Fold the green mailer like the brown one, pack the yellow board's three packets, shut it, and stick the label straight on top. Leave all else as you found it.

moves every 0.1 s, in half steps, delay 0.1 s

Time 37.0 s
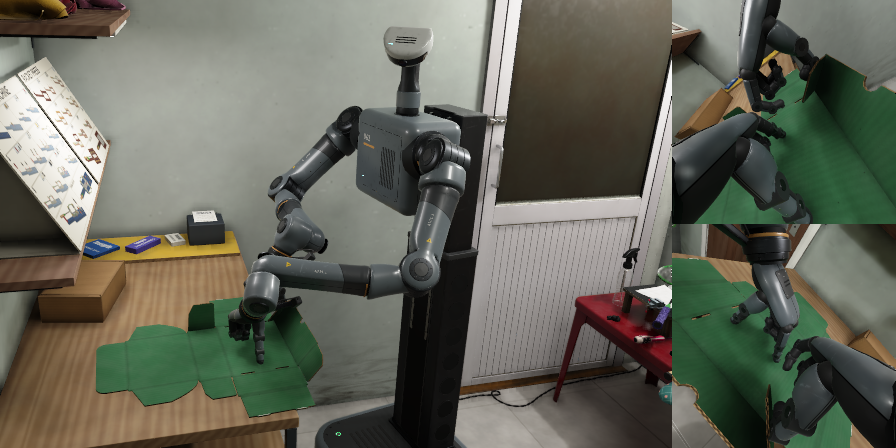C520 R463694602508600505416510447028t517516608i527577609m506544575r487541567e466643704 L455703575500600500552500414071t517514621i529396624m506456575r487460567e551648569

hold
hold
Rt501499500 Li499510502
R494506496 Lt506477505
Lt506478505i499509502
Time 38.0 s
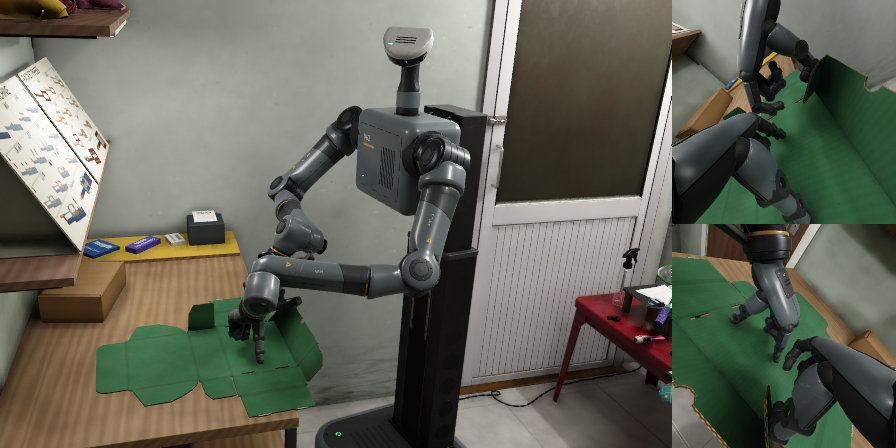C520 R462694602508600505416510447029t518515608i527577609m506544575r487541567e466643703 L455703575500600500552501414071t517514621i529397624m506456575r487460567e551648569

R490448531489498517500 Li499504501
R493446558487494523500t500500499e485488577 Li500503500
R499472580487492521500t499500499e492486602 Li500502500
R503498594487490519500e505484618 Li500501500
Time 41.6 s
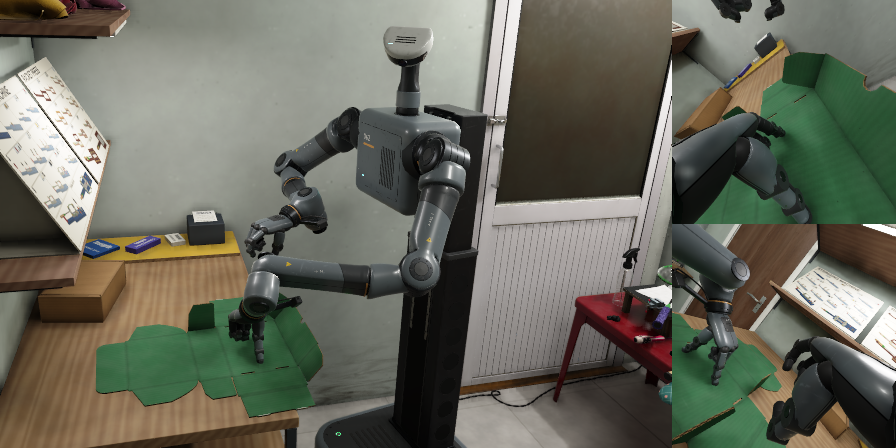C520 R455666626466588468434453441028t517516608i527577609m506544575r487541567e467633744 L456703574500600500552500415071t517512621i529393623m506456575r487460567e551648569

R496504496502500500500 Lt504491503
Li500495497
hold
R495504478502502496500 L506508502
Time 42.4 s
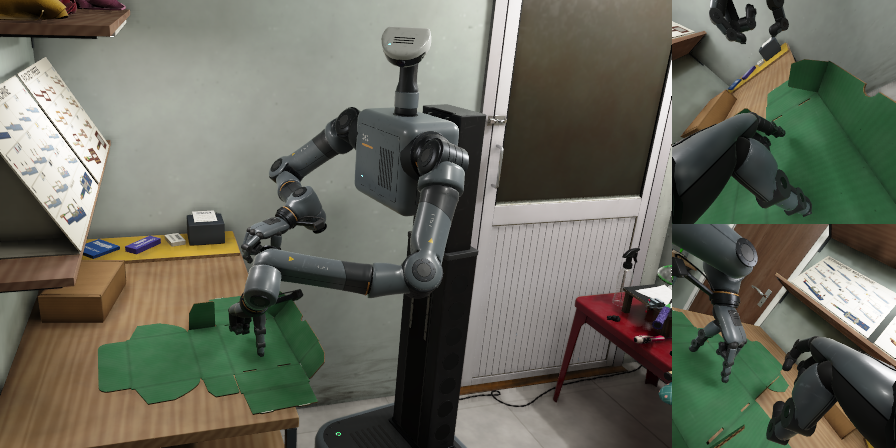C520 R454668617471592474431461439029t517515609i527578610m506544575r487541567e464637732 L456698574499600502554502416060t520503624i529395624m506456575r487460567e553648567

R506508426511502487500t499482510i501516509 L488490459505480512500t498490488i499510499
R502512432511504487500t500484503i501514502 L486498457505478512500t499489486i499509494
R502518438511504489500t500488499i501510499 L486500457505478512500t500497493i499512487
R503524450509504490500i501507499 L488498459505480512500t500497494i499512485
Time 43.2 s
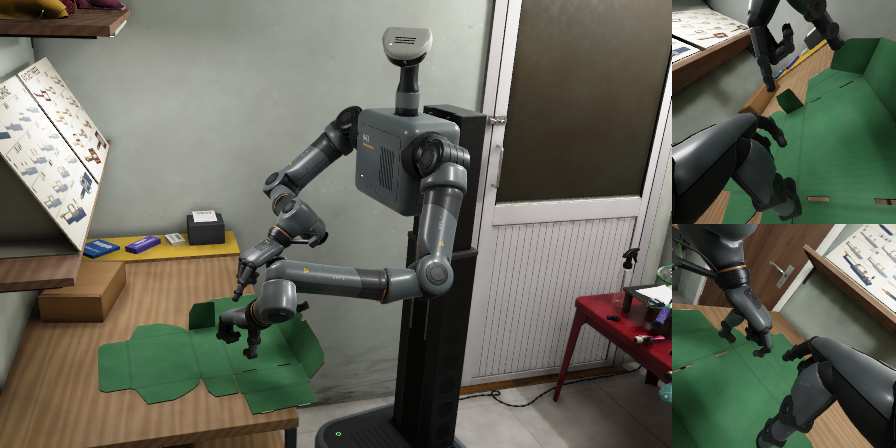C520 R457675592486598489423482439070t517488622i529606624m506544575r487541567e463640701 L451694557481598507573519435030t517485609i527421615m506456575r487460567e558649568

R501540480504504494500 L488498459505480512500t500505500i501493498m500500502r500500502
R501542482504504494500 L488498459505480512500t500502498i500496500
R503542482504504494500 L488498457505480512500t500503499i500498498m500500501r500500501
R503542482504504492500 L488498457505478514500
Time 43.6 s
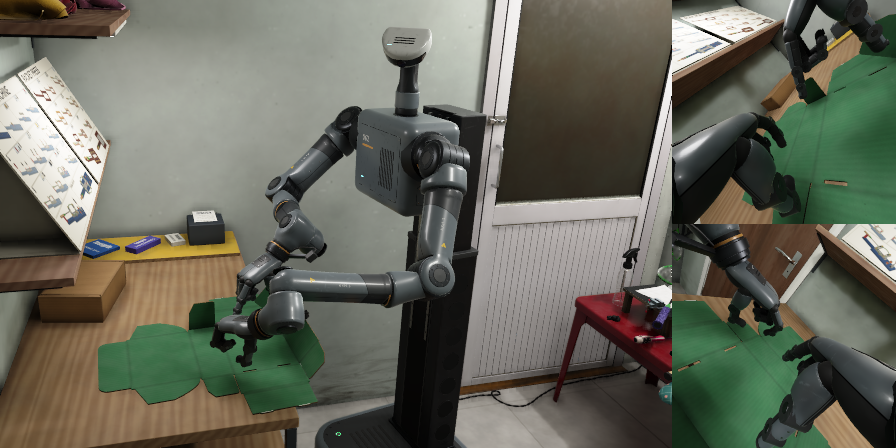C520 R457685587491599494420490440071t517487622i529606624m506544575r487541567e466642695 L447693547469595507581530449027t518482608i527422612m506456575r487460567e559650569

R501540482504504492500 L488498459505478514500t500501500
R501540482504504494500 L488498459505480512500
R501540482502502496500e511498475 L486498459505480512500
R501540486502502496500 L486498459505480512500
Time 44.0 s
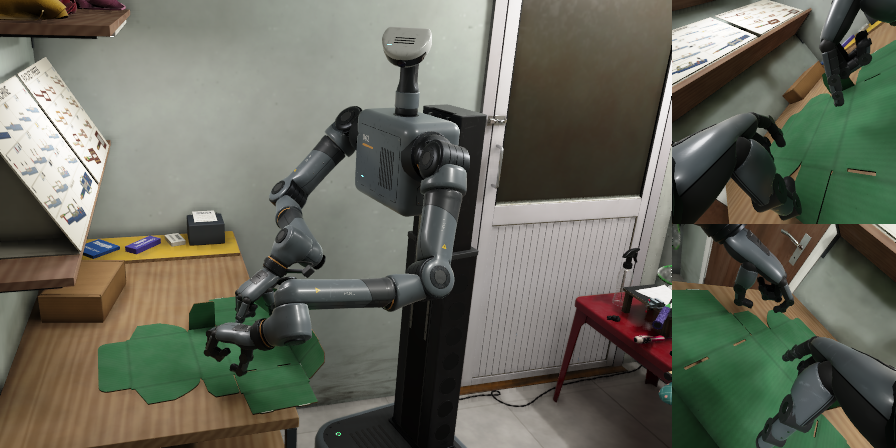C520 R458694584496600498418496443071t517487622i529606624m506544575r487541567e470643690 L444693538459591506584540464027t517484608i527423609m506456575r487460567e559651570

R498538494 L486498459505478512500
R502532498500500502500 L488500461505478512500
R502522500498500508500 L490500461503480512500
R506510502495500514500 L490504467503484510500
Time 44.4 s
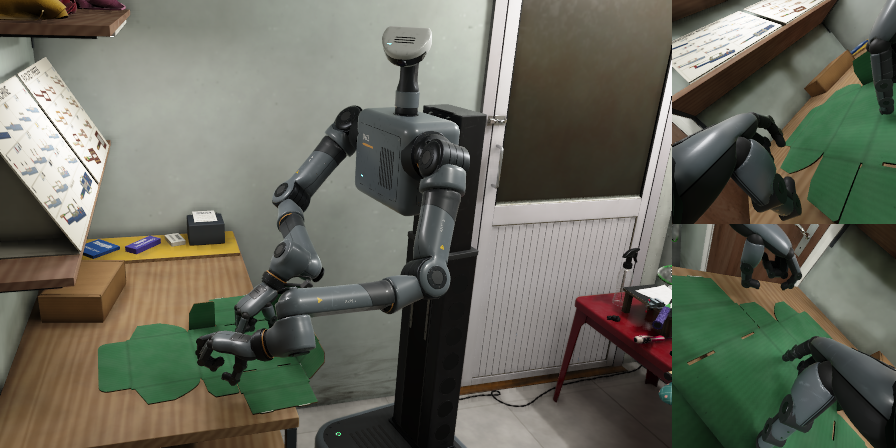C520 R458702582497600499418498443071t517487622i529606624m506544575r487541567e472643687 L441692529450587502584549479027t517484608i527423609m506456575r487460567e556651572

R508504504495500520500 L491512475504488508500
R508506504495500524500 L493520484502492506500
R508508502493500524500t502501500 L496528492500494502500
R506510504495500518500 L498524498
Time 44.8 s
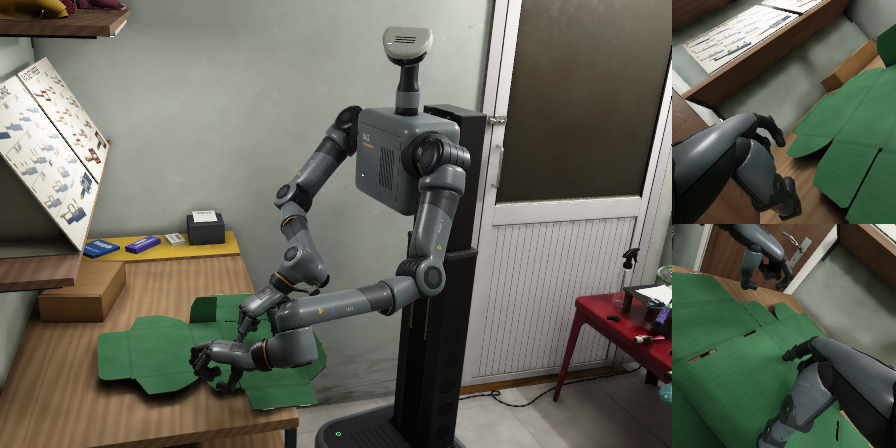C520 R459701582485599496419485443072t516486621i529606624m506544575r487541567e473645687 L439694524444583499583555488027t517484608i527423609m506456575r487460567e553651573

R502512504497500510500t503502501 L500512500
Ri500499500
Rt503502501
Rt503503501
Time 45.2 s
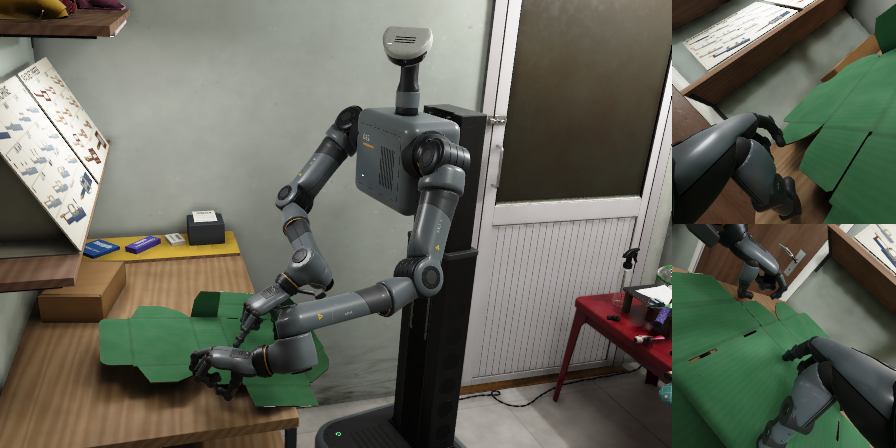C520 R460701582479597494420479444072t516486621i529606624m506544575r487541567e474645687 L440697524444583498583555489027t517484608i527423609m506456575r487460567e553652573

Rt504503501
L498502498
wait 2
Rt504504501i500498501 L498502498
hold
Rt505505501i500497500 L498502498
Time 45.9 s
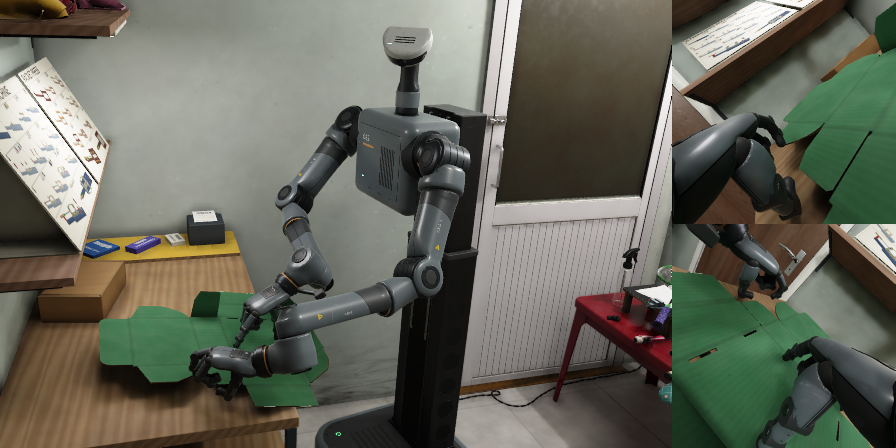C520 R460701582479598494420479443072t516486621i529606623m506544575r487541567e474645687 L439697524445583498583555489027t517484608i527423609m506456575r487460567e553652573

Rt505505501i500496501
Rt505505501i500496501 L494506508500500502500
Ri500495501 L487508519
Ri499493502 L484504531500502502500
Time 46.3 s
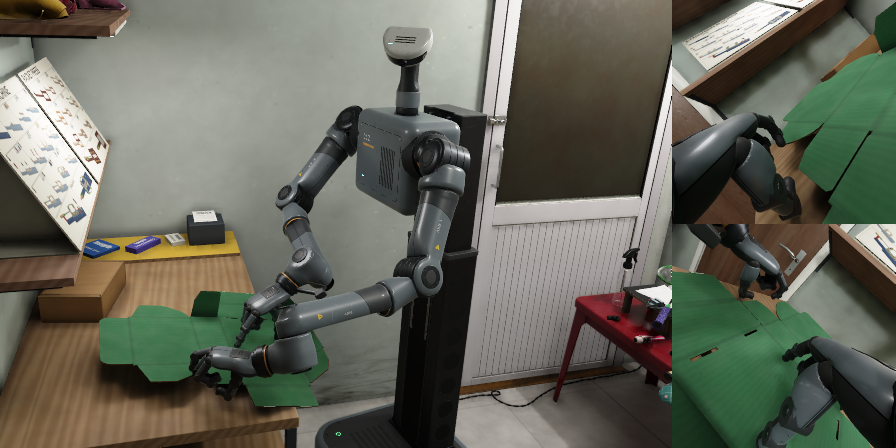C520 R460701582479598494420479443071t516487621i529605623m506544575r487541567e474645688 L439697524444583498582555489027t517484608i527423609m506456575r487460567e552652574

Rt505504501i499493502 L486496537498504500500
Ri499493502 L494480532498510494500
R496516500i499492502 L501468518497516490500
R494518500500502500500i499493502 L499476514497520486500
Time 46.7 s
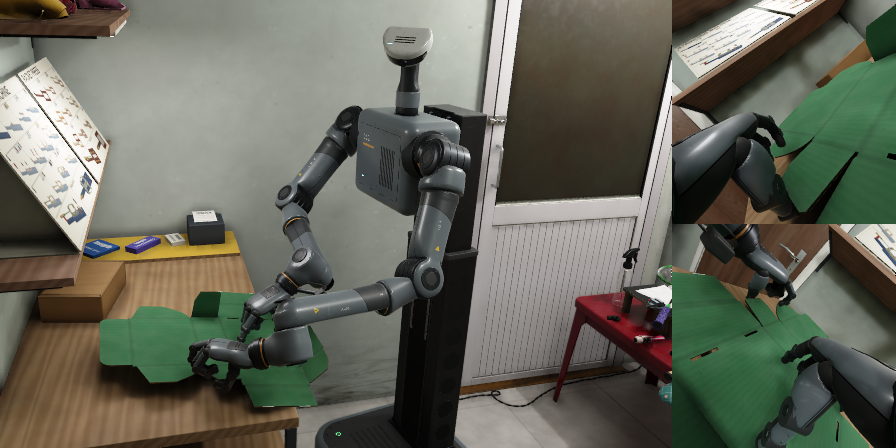C520 R460701582479598494420479443069t517486621i528600625m506544575r487541567e474645688 L437695531445583499582555485028t516484608i527423609m506456575r487460567e554653575

R494520500500502494500i499493501 L495488514497522484500
R492522500500502492500i499493501 L491498514497522482500
R492522500502502492500i499493501 L489504511497520480500
R492524500502502492500e498498496 L489506513499522480500t501500500
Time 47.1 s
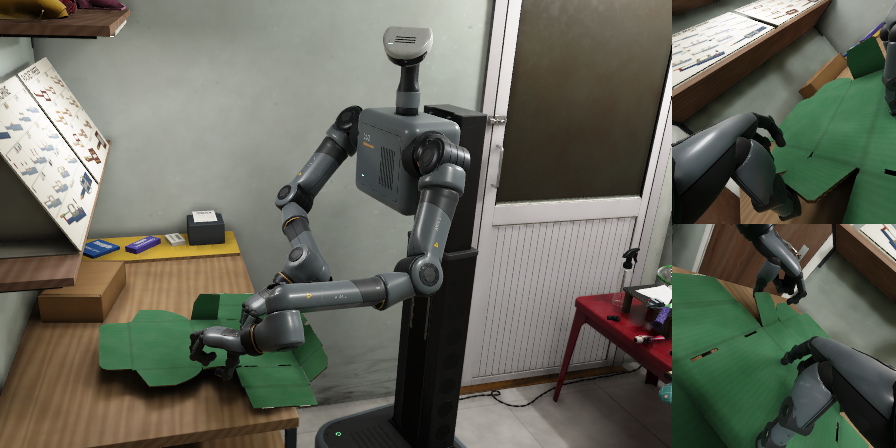C520 R459701582484599495420484443068t517486621i528598625m506544575r487541567e473645687 L437692535455589505585544470028t517484608i527423609m506456575r487460567e551649570

R492526500502502492500 L491508514499522480500i500503500
R492530500502502492500i499494501 L489508513497522482500i499505500
R494532500502502492500 L489510513497524482500t499500500i500505500
R494536502500502492500i499494501 L491510512497522482500t499500500i500505500
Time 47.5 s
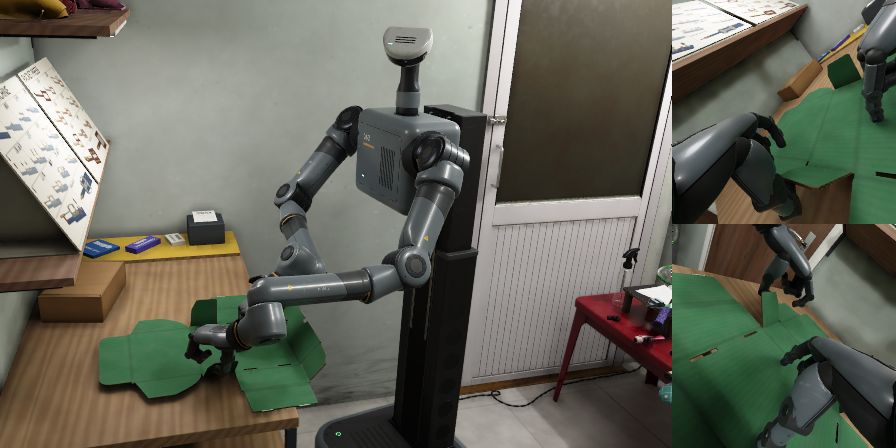C520 R459702581493600498419493442068t517485621i528596626m506544575r487541567e472644687 L436693538469595509584532456027t518484608i526426609m506456575r487460567e543643567

R494540502500502492500 L491510510497520484500i500505500
R496538504502504496500 L493508510497518488500i499505500
L494508506496516492500t501500500i500505500
L496510500494512494500i500505500
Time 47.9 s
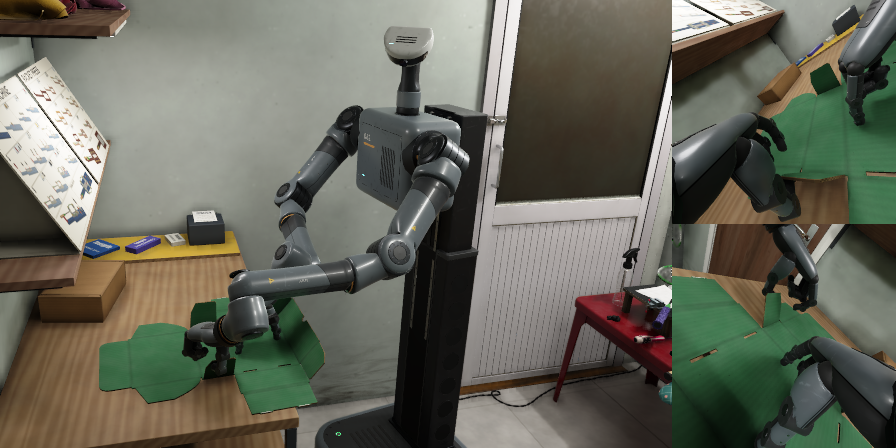C520 R459703581498600497418497443068t517486621i528597626m506544575r487541567e473644687 L436694542481598511579521442024t516485608i526432609m506456575r487460567e534637566

L498508500494512496500i500505500
L500506500494512498500i499505500
L500506500494510498500i499506500
L500506500492510498500i499506500
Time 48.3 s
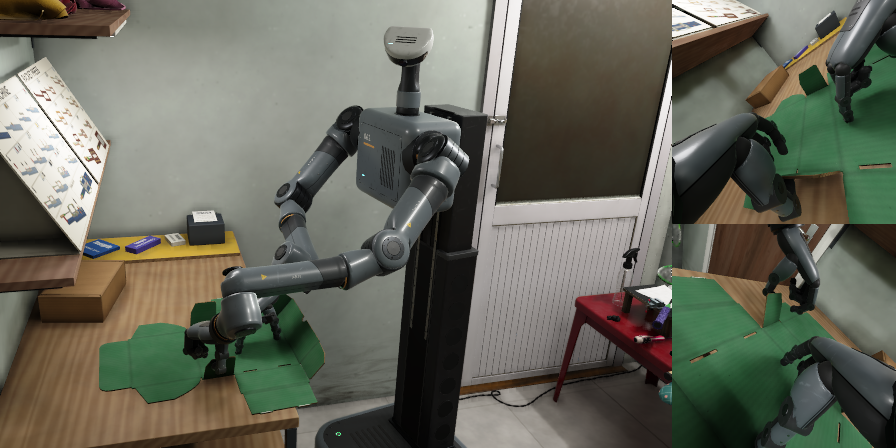C520 R459703581498600497418497443068t517486621i528596626m506544575r487541567e472644687 L436695543485599508574516434021t517485608i525438609m506456575r487460567e531635566

Rt503506501 L500506500492512498500i499506500
L500506500494512496500i499506500
L498506500494510496500i499506500
L498506500494510498500t500498500i500502499
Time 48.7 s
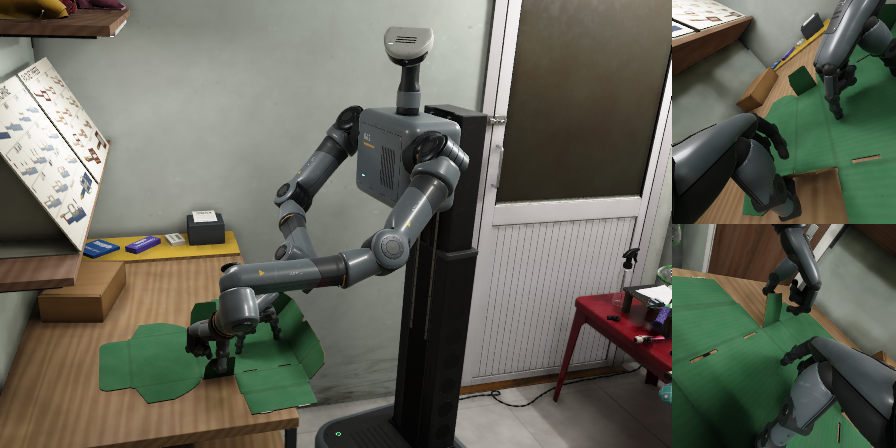C520 R459703581498600497418497443068t517486621i528597626m506544575r487541567e472644687 L437695543488599503568511428017t517485608i525445610m506456575r487460567e531634566

L500506500494510498500t501493499i500504496m500500498r500500498
L498506498496506498500t501487497i499508492m500500497r500500497
Lt501483496i499512491m500500497
Li499509494m500500497r500500497
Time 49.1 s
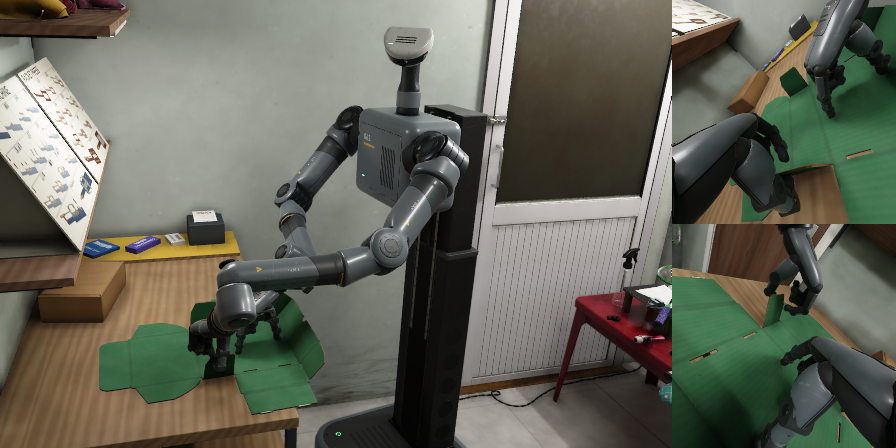C520 R459703581498600497418497443068t517486621i528597626m506544575r487541567e472644687 L438695544489599500563507423009t518479607i524451606m506456573r487460565e530634566

Lt501487496i499509497m500500497r500500497
Li499509497m500500497
Lt502488495i499511495m500500497r500500497
Lt502487493i499512492m500500497r500500497
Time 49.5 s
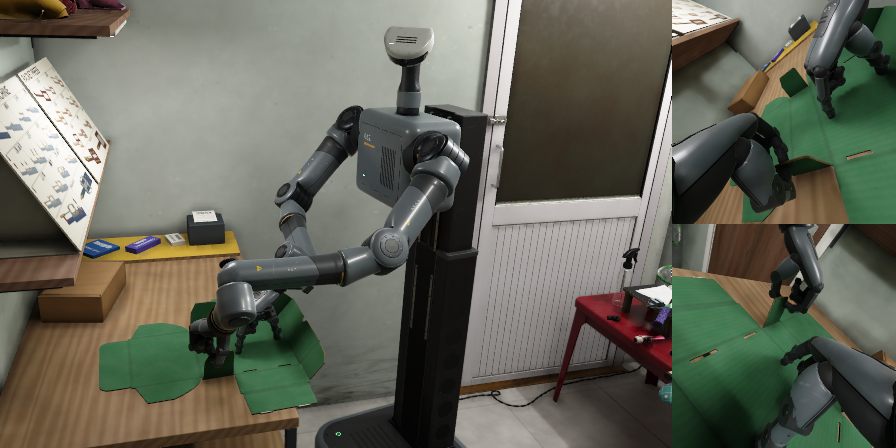C520 R459703581498600497418497443068t517486621i528597626m506544575r487541567e473644686 L438694544489599500563507423000t517470608i524455604m506456570r487460562e531634565

Lm500500497
Li499512491m500500497r500499497
hold
Lm500499498
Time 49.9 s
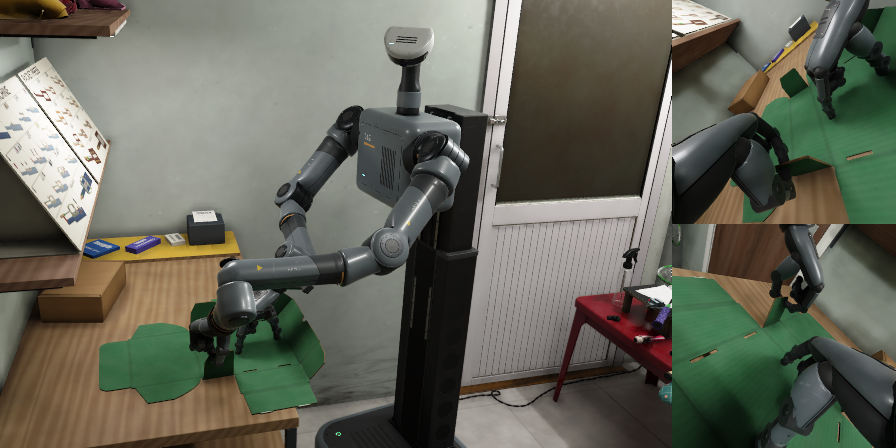C520 R459703581498600497418497443068t517486621i528597626m506544575r487541567e473644686 L438694544489599500563507423000t517470608i524455605m506456566r487459558e531634565

hold
Lm500499498r500499499
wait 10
L506502498496500502500
L516494505492498508500
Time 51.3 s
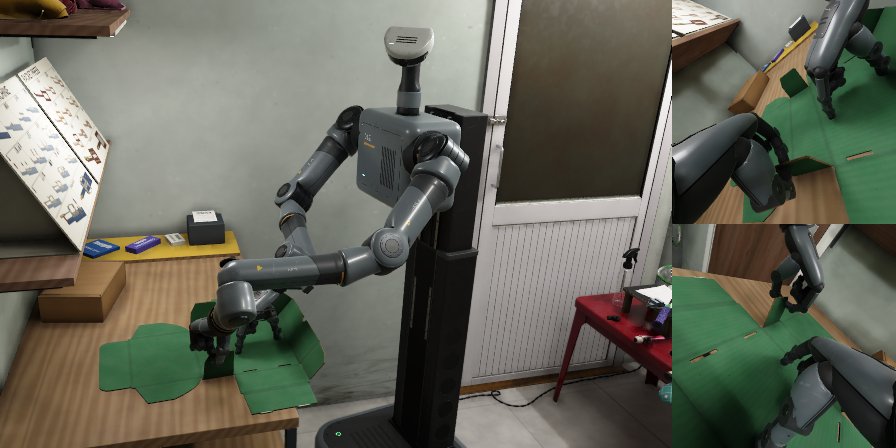C520 R459703581498600497418497443068t517486621i528597626m506544575r487541567e473644686 L438694545488599499563507423000t517470608i524455605m506455563r486458556e531634565

L526490508492496508500
L529490510492496508500
L529494512491496510500i499513489r500499500
R496538504 L531496512491494510500
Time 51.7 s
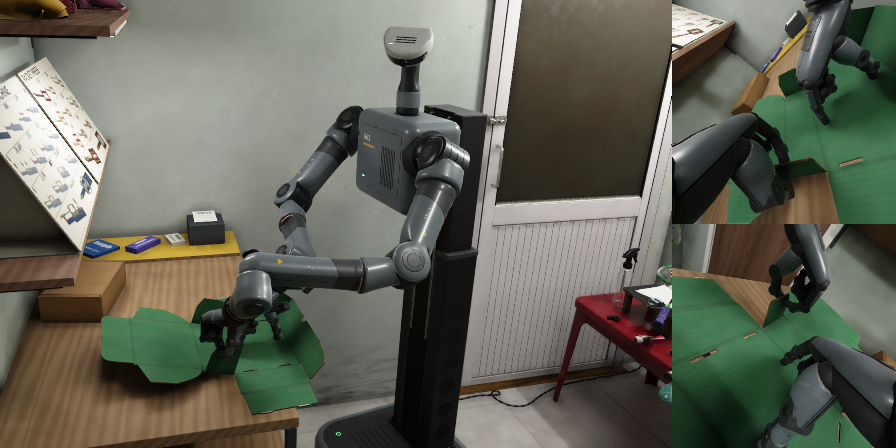C520 R459703581498600497418497443068t517486621i528597626m506544575r487541567e473644687 L443691547482598492564506424000t516470608i524455606m506455563r486458556e543641564

L531500512492494508500
L531504512492494508500
R494538504 L531508514494492508500
L531510516494490508500
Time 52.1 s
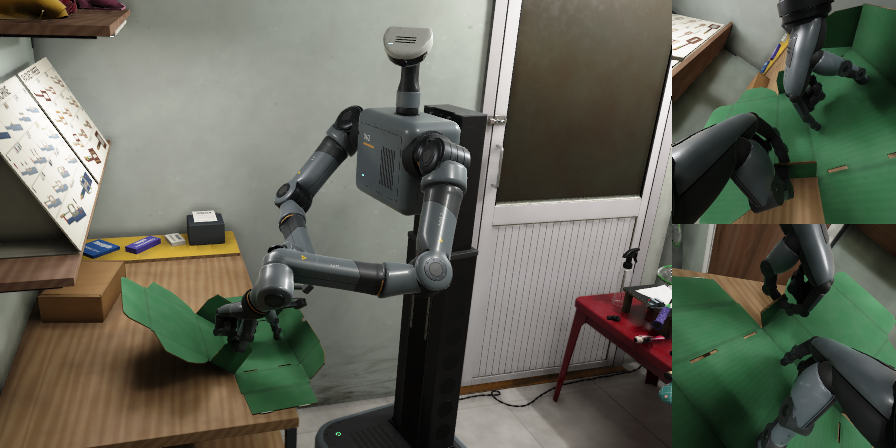C520 R459703581498600497418497443068t517486621i528597626m506544575r487541567e473644687 L449690551475595484567505426000t516469608i524455606m506455563r486457556e556647565

L529514516493490510500
L527518516493488510500t505489494i499514488
Rt503506502 L525522515495488510500
L523526515495488510500
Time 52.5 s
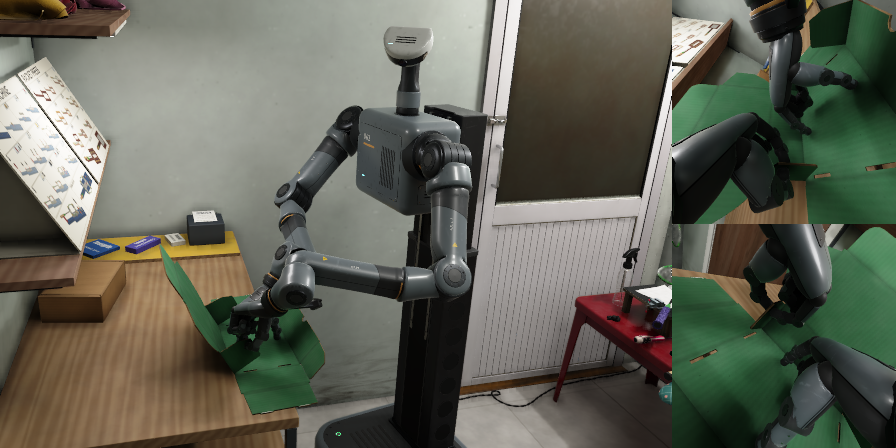C520 R459703581498600497418497443068t517486621i528596626m506544575r487541567e473644687 L455691555469592477572507431000t516469608i524455606m506455563r486457556e568651570

L519526513496492508500
L516524509494500504500
L512520501490512499500
L510514495486522495500i499514486
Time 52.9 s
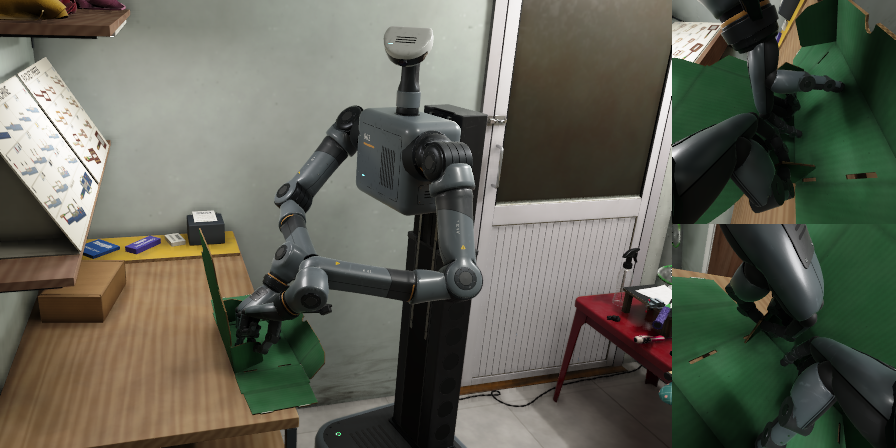C520 R459703581498600497418496443068t517485621i528596626m506544575r487541567e473644687 L459695557464589472573508432000t517469608i524455607m506455563r486457556e576654574

Rt503506501 L509510490484528493500
L509510488482530493500
L509510488482530493500
L507510488484530491500
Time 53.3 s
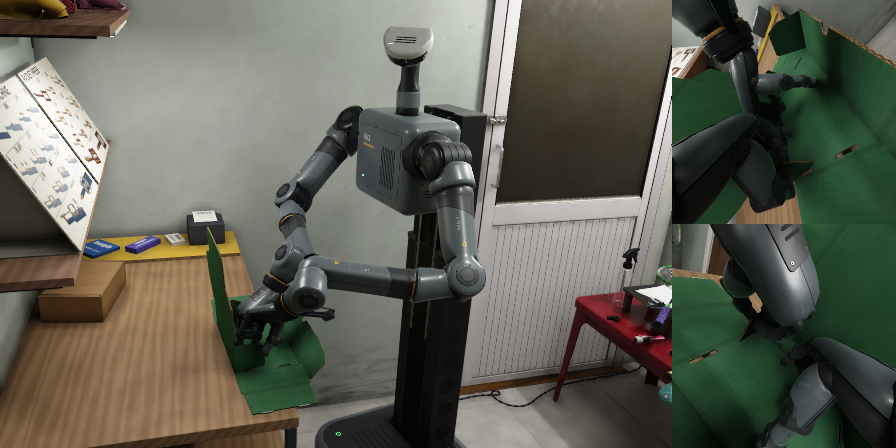C520 R459703581498600497418497443068t517485621i528596626m506544575r487541567e473644687 L460695556461586468558496418000t517470608i524455606m506455563r486457556e576651569

L504510492490518493500
hold
L500508496
hold
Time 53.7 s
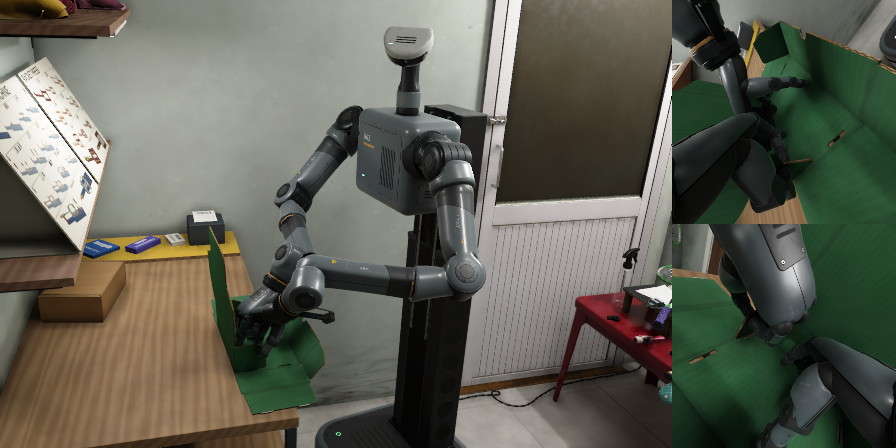C520 R459703581498600497418497443068t517485621i528596626m506544575r487541567e473644687 L461696555460585467548490413000t517470608i524455606m506455563r486457556e575648566

hold
hold
hold
hold
hold
hold
hold
hold
Lt504488494i499515485
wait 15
Lt504488495i499515484
hold
hold
hold
hold
hold
hold
hold
hold
hold
hold
hold
hold
hold
Li499516483
hold
hold
hold
hold
hold
hold
hold
hold
hold
R496538504506506498500 L496506498500504498500
R494536504506508498500 L492506498500508498500
R494534504506510498500 L490508495500510498500
